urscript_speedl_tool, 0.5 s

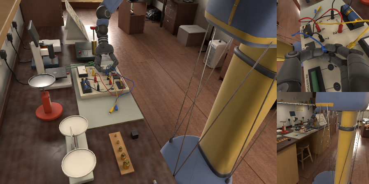R -130 611 1011, 21 71 -67, -97 26 -3, 0, tips 0 -10 159, 15 14 160, -15 1 157. Base. Camera 1431, 5 59 81, 100 -9 0

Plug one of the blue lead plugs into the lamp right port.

speedl(in_tool([-0.005, 0.003, -0.001, -0.05, -0.15, 0.00]), a=5)
rq_move(255)
set_thumb([0.000, 0.000, 0.000])
set_index([0.000, 0.000, 0.000])
set_middle([0.000, 0.000, 0.000])
set_base([0.000, 0.000, 0.000])
